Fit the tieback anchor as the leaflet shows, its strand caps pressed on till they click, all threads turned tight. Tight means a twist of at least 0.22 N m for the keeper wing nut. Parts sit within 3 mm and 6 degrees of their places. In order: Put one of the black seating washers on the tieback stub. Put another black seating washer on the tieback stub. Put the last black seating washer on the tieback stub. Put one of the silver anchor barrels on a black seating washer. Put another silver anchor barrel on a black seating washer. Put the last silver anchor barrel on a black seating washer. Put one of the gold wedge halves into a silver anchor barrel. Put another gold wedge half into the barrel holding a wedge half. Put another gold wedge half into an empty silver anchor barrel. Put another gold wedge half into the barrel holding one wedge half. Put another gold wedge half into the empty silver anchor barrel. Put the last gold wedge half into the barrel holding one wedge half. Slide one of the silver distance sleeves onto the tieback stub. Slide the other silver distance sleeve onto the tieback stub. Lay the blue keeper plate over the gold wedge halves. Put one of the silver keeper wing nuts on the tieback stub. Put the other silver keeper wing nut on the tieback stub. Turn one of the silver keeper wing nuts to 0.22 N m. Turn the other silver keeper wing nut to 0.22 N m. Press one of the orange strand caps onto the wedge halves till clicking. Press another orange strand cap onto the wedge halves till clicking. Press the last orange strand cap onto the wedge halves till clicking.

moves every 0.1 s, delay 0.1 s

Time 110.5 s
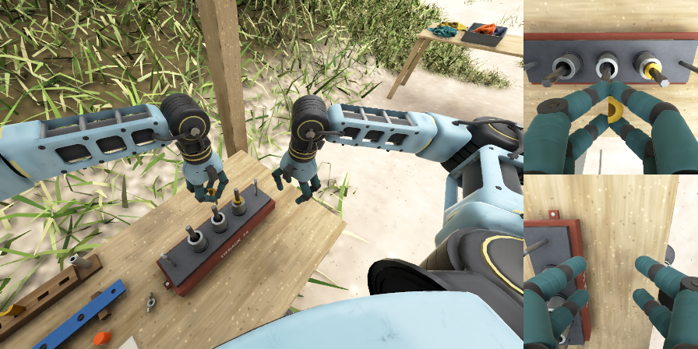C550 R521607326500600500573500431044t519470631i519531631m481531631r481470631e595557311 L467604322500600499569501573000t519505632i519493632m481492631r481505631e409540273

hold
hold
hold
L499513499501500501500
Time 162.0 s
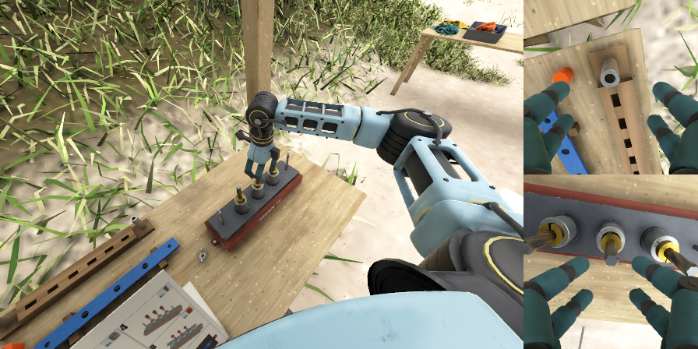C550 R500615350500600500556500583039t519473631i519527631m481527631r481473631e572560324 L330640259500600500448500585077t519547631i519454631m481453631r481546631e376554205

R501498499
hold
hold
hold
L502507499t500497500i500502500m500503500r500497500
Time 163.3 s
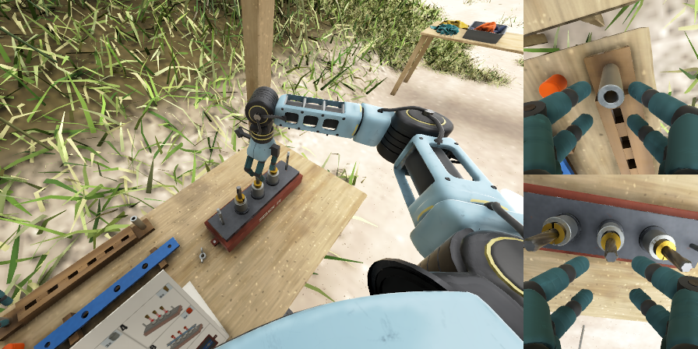C550 R500614350500600500556500583039t519473631i519527631m481527631r481473631e572559324 L330651258500600500448500585026t519520631i519477632m481477632r481521631e375557210

Lt500497499i500505499m500504499r500496499
Lt500494497i500511496m500511496r500490496
Lt500487493i500521489m500519490r500481490
Lt500482491i500527486m500525487r500476487
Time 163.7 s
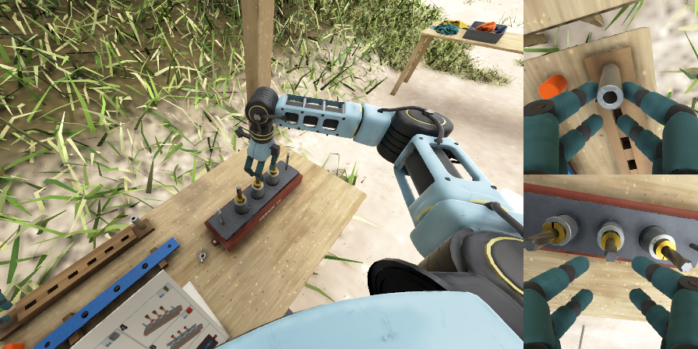C550 R500614350500600500556500583039t519473631i519527631m481527631r481473631e572559324 L330651258500600500448500585015t519515630i519484631m481491628r481508628e375557210

Lm500517490r500483490
L502496500t500482492i500527486m500516492r500484492
L502491500i500528486
L502475500
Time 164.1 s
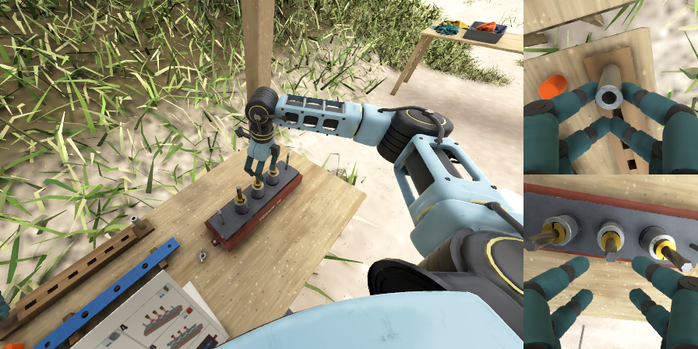C550 R500614350500600500556500583039t519473631i519527631m481527631r481473631e572559324 L330651259500600500448500585014t519514630i519484631m481494627r481505627e375557209

L504459501
L516457506500499500500
L533465514500498500500
L551474523500497500500
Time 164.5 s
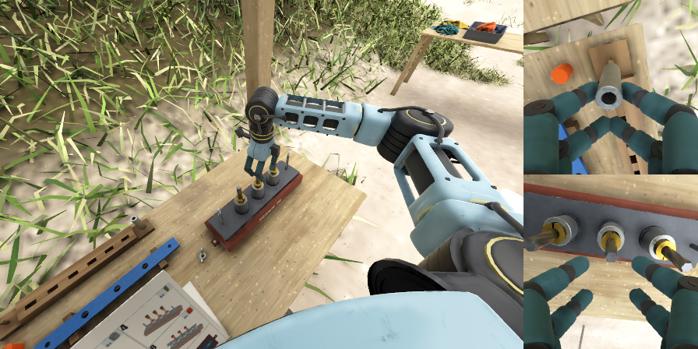C550 R500614350500600500556500583039t519473631i519527631m481527631r481473631e572559324 L335638261500600500447500585014t519514630i519484631m481494627r481505627e376554202

L563479530500497500500
L571481533500497499500
L573482534500497499500
L574483534500496499500
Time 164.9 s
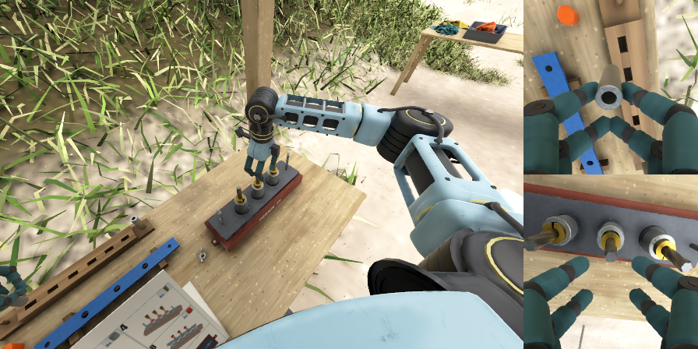C550 R500615350500600500556500583039t519473631i519527631m481527631r481473631e572559324 L356632272499600500444499583014t519514630i519484631m481494627r481505627e376554201

L575483534500496499500
Re500500500 L575483534500496499500e496491532
L575483534500496499500e497489539
L575483534500496499500e499488547
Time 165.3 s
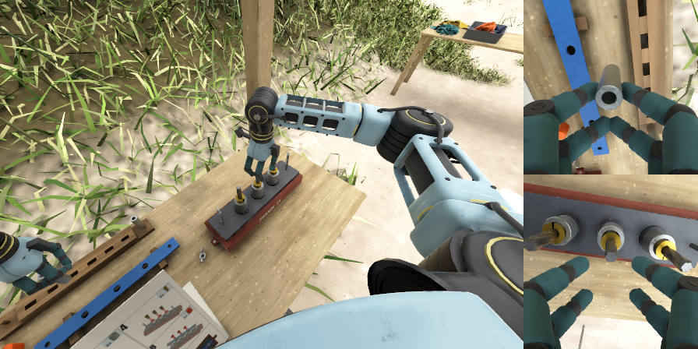C550 R500615350500600500556500583039t519473631i519527631m481527631r481473631e572560324 L381626284499600500440499580014t519514630i519484631m481494627r481505627e375551209

L575483534500496499500e502486552
L575483534500497499500e506486557
L575482534500497499500
L575483534500496499500
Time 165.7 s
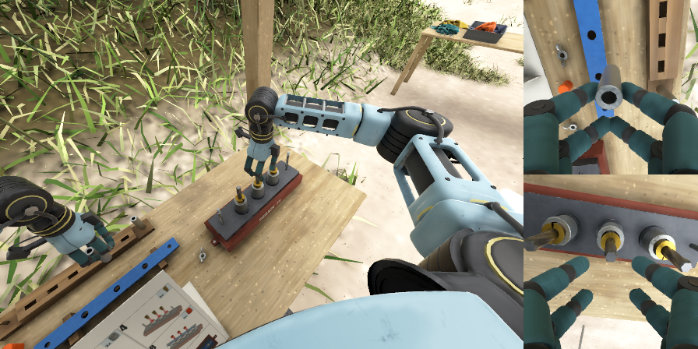C550 R500614350500600500556500583039t519473631i519527631m481527631r481473631e572559323 L405620295499600500437499577014t519514630i519484631m481494627r481505627e376546227

L575483534500496499500
L575483534500496499500
L575483534500496499500
L576483534500496499500
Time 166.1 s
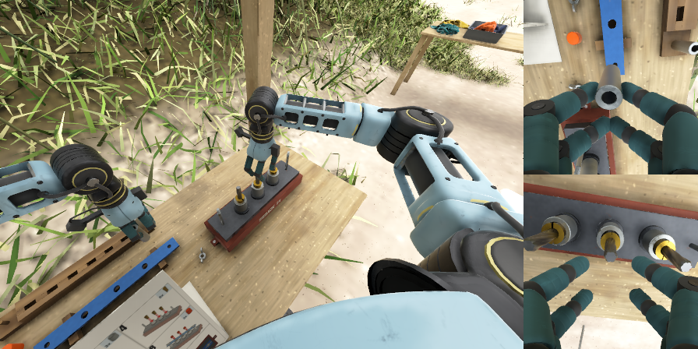C550 R500614350500600500556500583039t519473631i519527631m481527631r481473631e572559323 L429615307499600500433500574014t519514630i519484631m481494627r481505627e384543248

L576483534e547490558
L576483534501497499500
L575483533501496499500
L572484532501496499500
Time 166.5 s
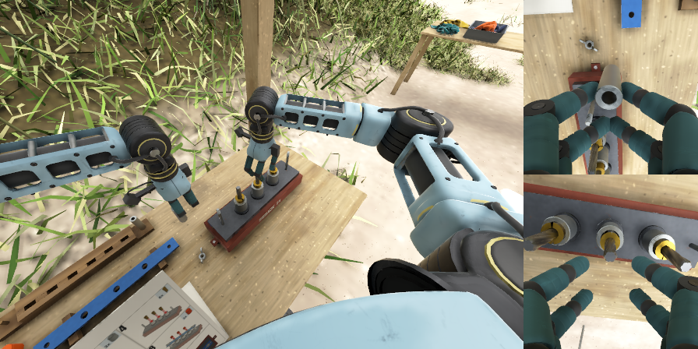C550 R500614350500600500556500583039t519473631i519527631m481527631r481473631e572559323 L454609319499600500430500571014t519514630i519484631m481494627r481505627e400540267

L566488529500496499500
L549499521
L530510511501498499500
L514512504t500483493i500528485m500516491
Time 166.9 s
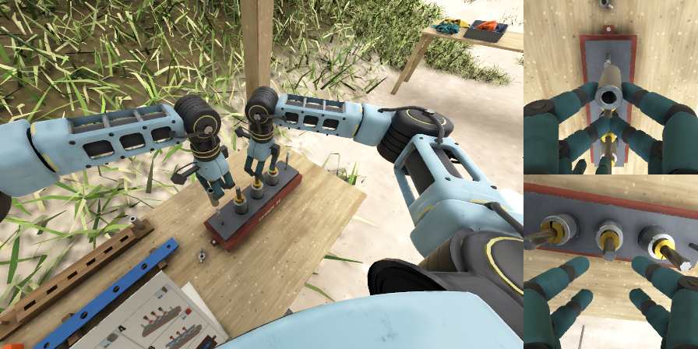C550 R499614350500600500556500583039t519473631i519527631m481527631r481473631e571559323 L471608327499600499427500569014t519514630i519484631m481494627r481505627e416541276

hold
hold
hold
hold
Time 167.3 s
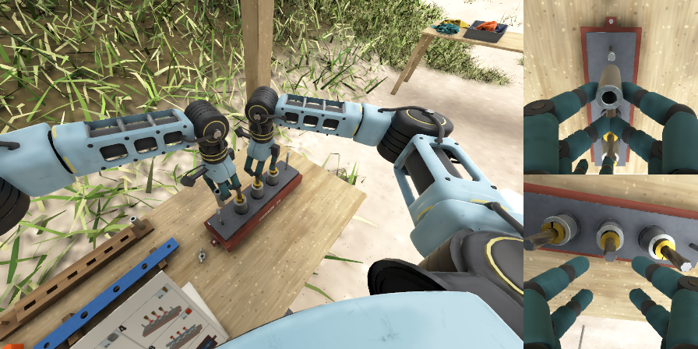C550 R500614350500600500556500583039t519473631i519527631m481527631r481473631e572559323 L473610328500600500427500569014t519514630i519484631m481494627r481505627e417542277

hold
hold
L498499498
L497500498
hold
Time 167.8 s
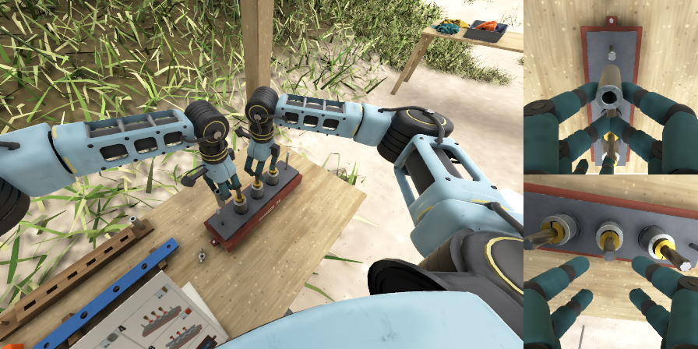C550 R500614350500600500556500583039t519473631i519527631m481527631r481473631e571559323 L473610328500600500427500569014t519514630i519484631m481494627r481505627e417542277

L499499498
hold
hold
L494500493498500499500
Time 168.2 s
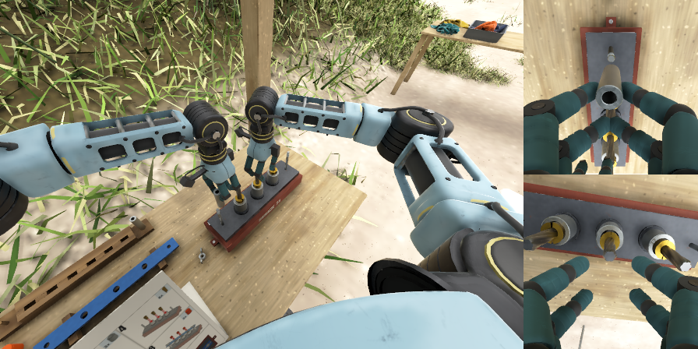C550 R500614350500600500556500583039t519473631i519527631m481527631r481473631e571559323 L472610328500600500427500569014t519514630i519484631m481494627r481505627e417542277

L489500489497500498500
L489501489
L493502493
L497504496
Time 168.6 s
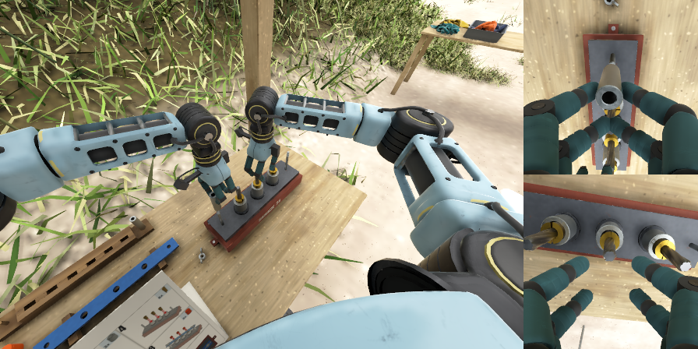C550 R500614350500600500556500583039t519473631i519527631m481527631r481473631e572559323 L470611325502600498427503568014t519514630i519484631m481494627r481505627e413542275

L499505498
L500506499
L500506499
hold
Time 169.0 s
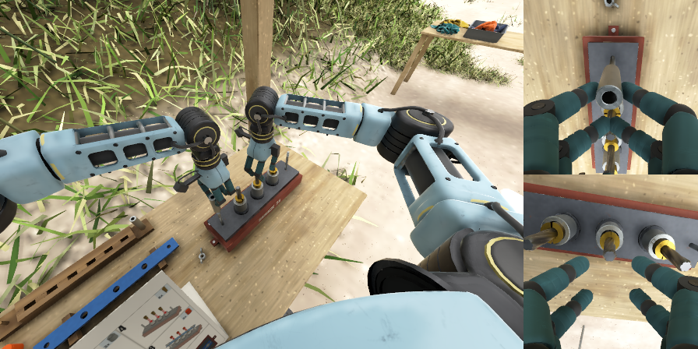C550 R500614350500600500556500583039t519473631i519527631m481527631r481473631e571559323 L469613325502600497427503568014t519514630i519484631m481494627r481505627e413544275

hold
hold
hold
L500513498
L500528498
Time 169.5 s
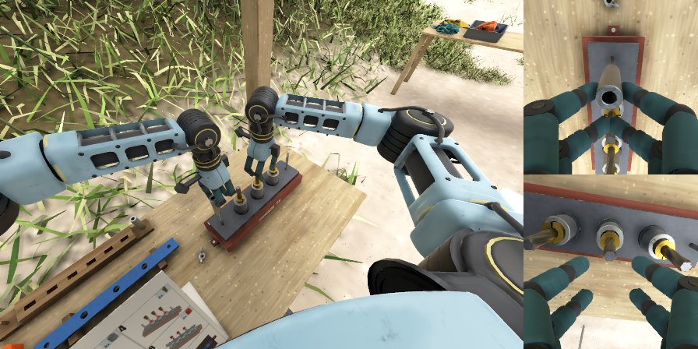C550 R500614350500600500556500583039t519473631i519527631m481527631r481473631e571559323 L470614325502600498427503568014t519514630i519484631m481494627r481505627e413544276

L499541498
L499546498
L499542499
L500535498i501529485
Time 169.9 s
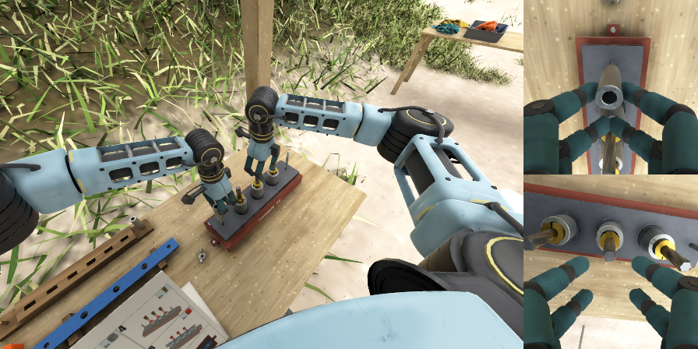C550 R500614350500600500556500583039t519473631i519527631m481527631r481473631e572559323 L469629325502600497427503568014t519514630i519484631m481494627r481505627e415551277

L500526498
L499519498
L500511498
L499505498
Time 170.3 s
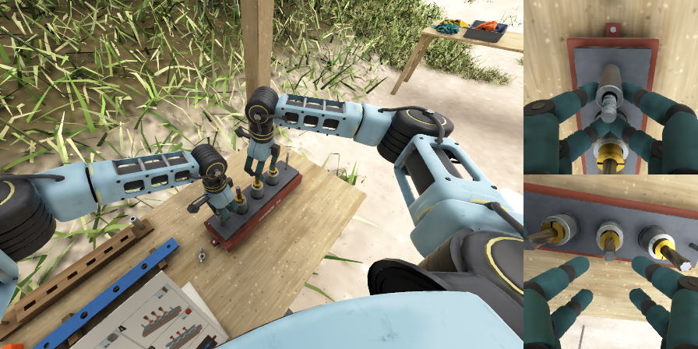C550 R500614350500600500556500583039t519473631i519527631m481527631r481473631e572559323 L469637325502600497427503569014t519514630i519484631m481494627r481505627e416556277

hold
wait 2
Lt500487495i501522489m500512493r500488493
L500498498t500496499i500508497m500504498r500496498
Lt500501500i500499500m500499500r500501500
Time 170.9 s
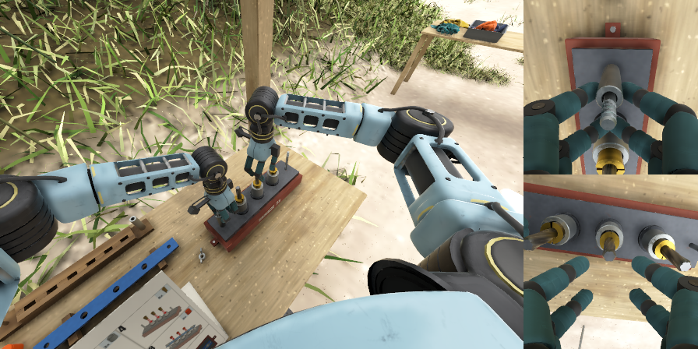C550 R500614350500600500556500583039t519473631i519527631m481527631r481473631e571559323 L469637325502600498427503568015t519515630i519484631m481494627r481505627e416556277

L499496498t500503500i500497500m500497500r500503500
L499484498t500504500i500495500m500495500r500505500
L499469499t500508500i500492500m500488502r500513502
L500451499t500506500i500495500m500488503r500514503
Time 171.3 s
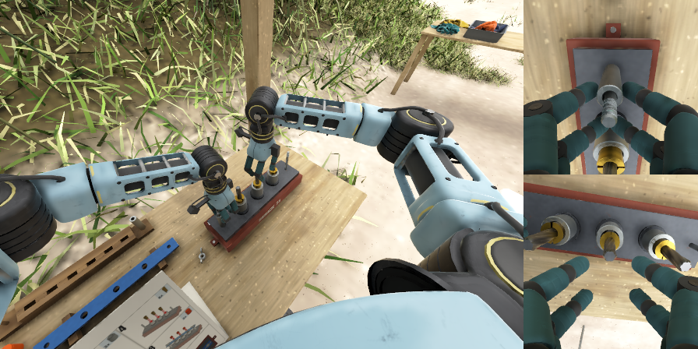C550 R500614350500600500556500583039t519473631i519527631m481527631r481473631e572559323 L469634325502600498427503568023t519519631i519480631m481490628r481509627e415553277

L500440499m500489503r500512503
L500436499
L500439499m500496501r500504501
L500449498
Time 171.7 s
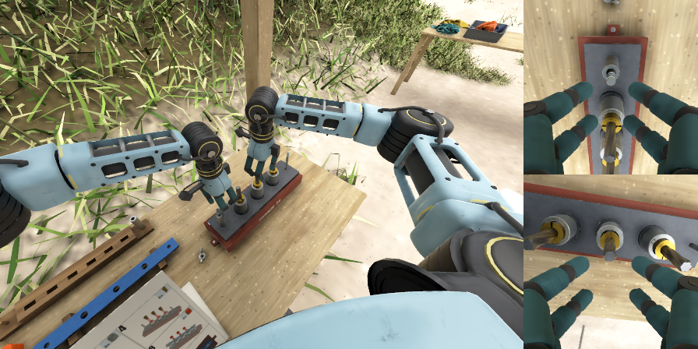C550 R500614350500600500556500583039t519473631i519527631m481527631r481473631e572559323 L469615325502600498427503568032t519524631i519476631m481478631r481522631e413544275

L500461498
L500476498m500499500
L499488499r500501500
hold
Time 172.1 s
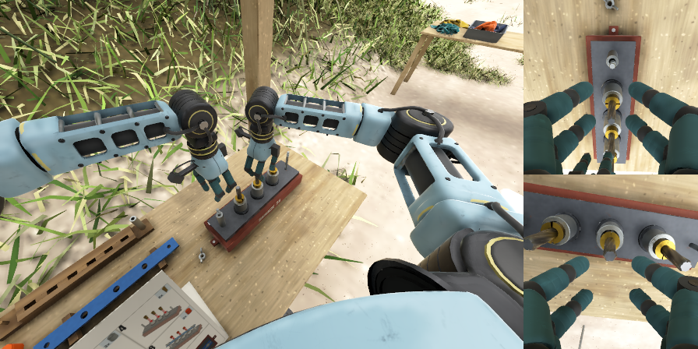C550 R500614350500600500556500583039t519473631i519527631m481527631r481473631e571559323 L470603325502600498427503568032t519524631i519476631m481477631r481523631e413539274

hold
hold
hold
B501501504
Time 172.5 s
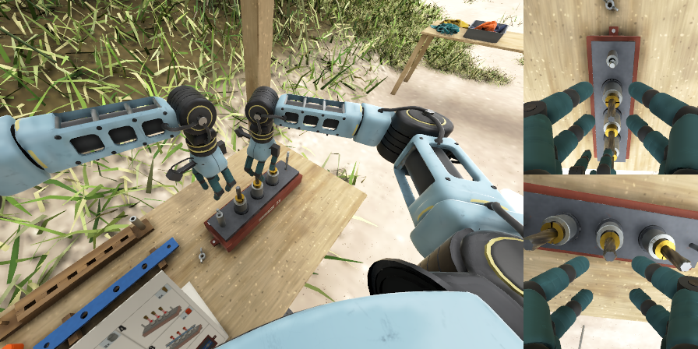C550 R500614350500600500556500583039t519473631i519527631m481527631r481473631e571559323 L469602325502600497427503568032t519524631i519476631m481476631r481524631e413539274

B503502515
B506505530
B508508545
B511510556
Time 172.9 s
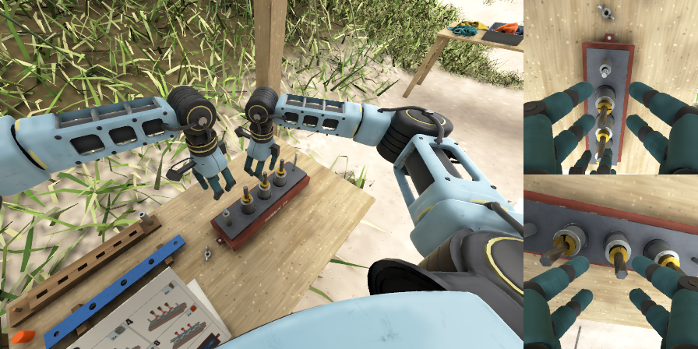C550 R499614350499600500556500583039t519473631i519527631m481527631r481473631e570559323 L469602325501600497427503568032t519524631i519476631m481476631r481524631e411539274

B512511565
B513512569
B513513569
B512512565
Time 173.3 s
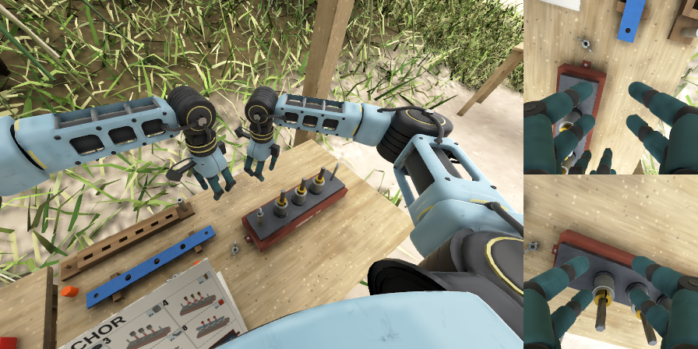C550 R500614350500600500556500583039t519473631i519527631m481527631r481473631e572559323 L469602325502600497427503568032t519524631i519476631m481476631r481524631e413539274

B511510558
B509508547
B506506533
B503503517
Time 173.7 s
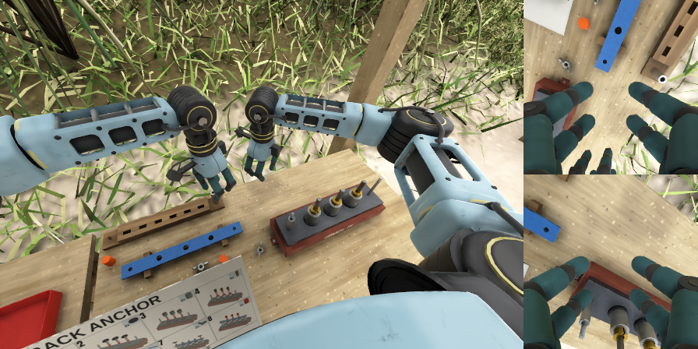C550 R500614350500600500556500583039t519473631i519527631m481527631r481473631e573559323 L470602325502600497427503569032t519524631i519476631m481476631r481524631e413539274

hold
hold
hold
hold
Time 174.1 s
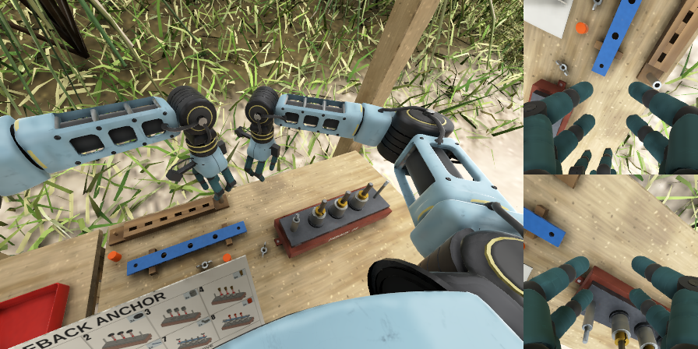C550 R499614350500600500556500583039t519473631i519527631m481527631r481473631e571559323 L469602325502600498427503568032t519524631i519476631m481476631r481524631e412539275

hold
hold
hold
hold
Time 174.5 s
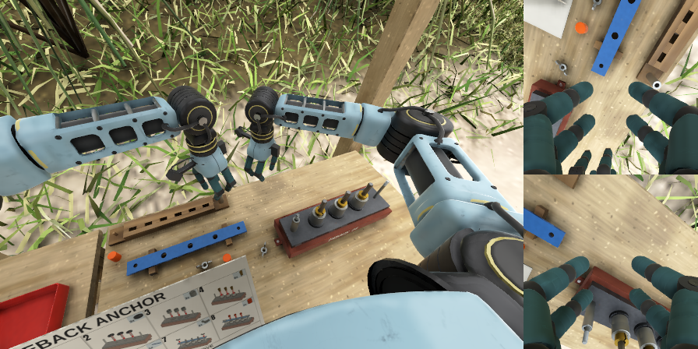C550 R500614350500600500556500583039t519473631i519527631m481527631r481473631e572559323 L469602325502600497427503568032t519524631i519476631m481476631r481524631e413539274

hold
hold
hold
L484484501500503500500
L469467504501507500500
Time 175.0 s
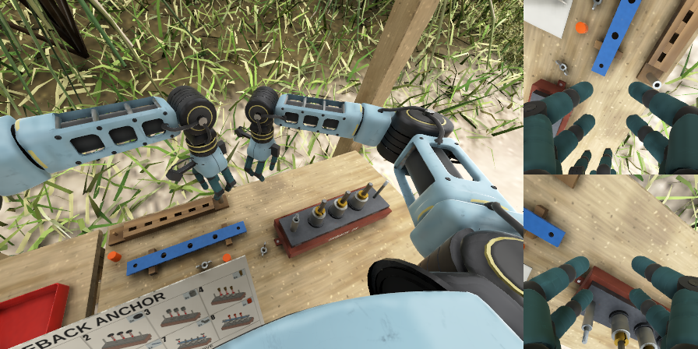C550 R500614350500600500556500583039t519473631i519527631m481527631r481473631e571559323 L469602325502600497427503569032t519524631i519476631m481476631r481524631e412539274

L455452507501509501500
L449445507501511501500
L447443508501511501500
L449445508502511501500
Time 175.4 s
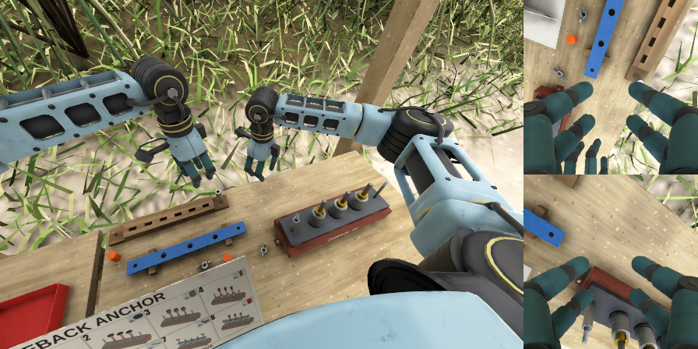C550 R500614350500600500556500583039t519473631i519527631m481527631r481473631e572559323 L455586328501600499435502576032t519524631i519476631m481476631r481524631e405533268

L456453507501510501500
L465463505501508501500
L478477502
L490489500
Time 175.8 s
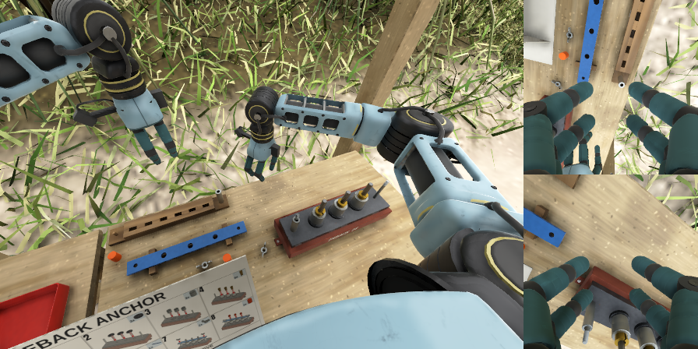C550 R500614350500600500556500583039t519473631i519527631m481527631r481473631e572559323 L440571331501600500444500583032t519524631i519476631m481476631r481524631e403529265

hold
hold
hold
R481512497500508500500t500494500i500506500m500506500r500493500
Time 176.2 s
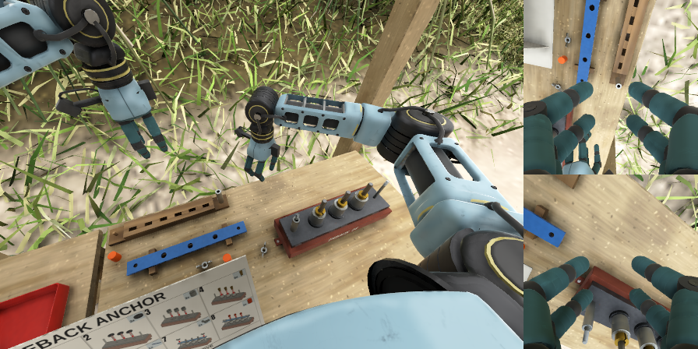C550 R500614350500600500556500583039t519473631i519527631m481527631r481473631e572559323 L439570331500600500445500583032t519524631i519476631m481476631r481524631e403529264

R461525496500517500500t500482500i500518500m500518500r500481500
R443536494500525500500t500482500i500519500m500519500r500481500
R435541494501529500500
R432543493501530501500
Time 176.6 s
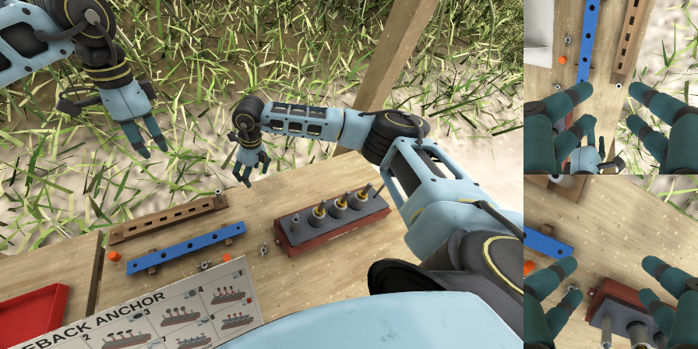C550 R487623349500600499571500570070t519456631i519543631m481542632r481457631e556564325 L439570331500600500445500583032t519524631i519476631m481476631r481524631e403529265

R435541494501529501500 L500499498
R444535494501525501500i500501500
R456528495502520501500
R473517496502512501500
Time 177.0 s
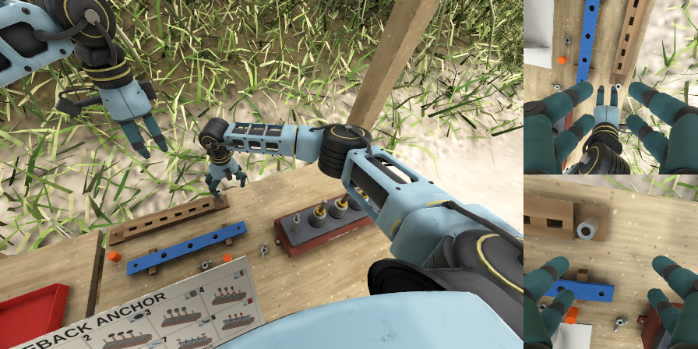C550 R466636347501600499590500544077t519454631i519547631m481546631r481454631e535570321 L439570331500600500445500583032t519524631i519476631m481476631r481524631e403528264

hold
R497502499501502501500
R500500499
hold
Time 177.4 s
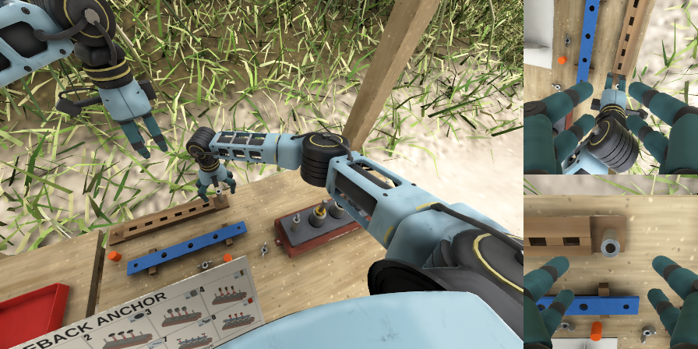C550 R461640347500600500593500537077t519454631i519547631m481547631r481454631e532571320 L439570331500600500445500583032t519524631i519476631m481476631r481524631e403529264

hold
hold
R500508501t500507500i500494500m500495500r500507500
R499517503t500513500i500488500m500489500r500513500
R499524503t500513500m500489500r500513500
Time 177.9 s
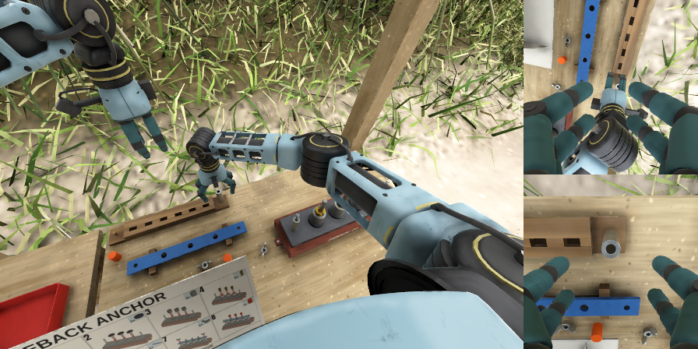C550 R461641347500600500593500537071t519457631i519544631m481544631r481457631e531572319 L439570331500600500445500583032t519524631i519476631m481476631r481524631e403529265

R500525501t500512500i500488500m500489500r500512500
R501521499t500512500i500488500m500488500r500512500
R501515499t500512500i500488500m500488500r500512500
R501509499t500512500i500488500m500488500r500512500
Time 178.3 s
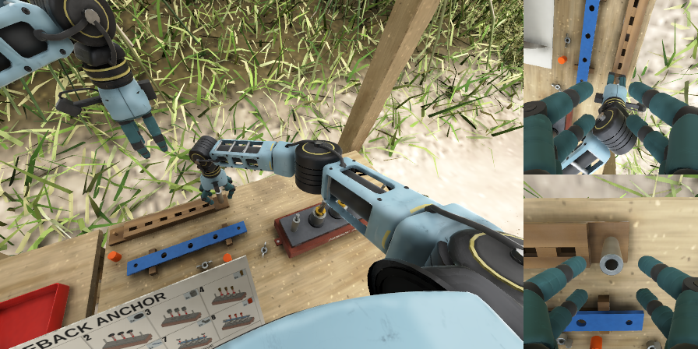C550 R461649348500600500593500537040t519474631i519530631m481531632r481472631e529575317 L439570331500600500445500583032t519524631i519476631m481476631r481524631e403529264

Rt500512500i500487500m500487500r500512500
Rt500507500i500487500m500487500r500512500
Rt500499500i500494500m500494500r500505500
Ri500500499m500494500r500505500
